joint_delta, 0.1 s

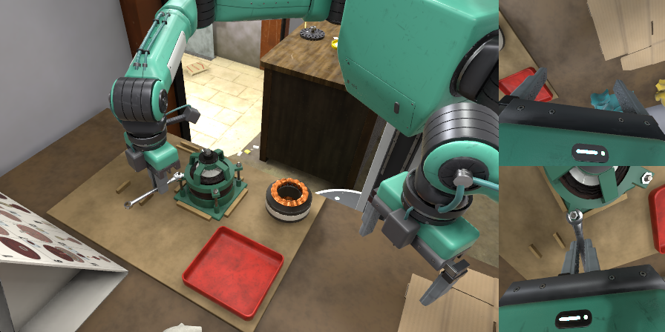R joints 94 13 -97 71 96 -85 40, 681 -16 912, -1 0 -100, -30 95 0, 10. L joints 98 75 -83 124 100 -101 50, 441 369 1014, 0 0 -100, 0 100 0, 110. Torso joints 571. Base. Camera 754 502 1446, -35 -63 -69, -89 46 2

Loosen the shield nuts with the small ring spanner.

R495490508500492495382490 B500500500
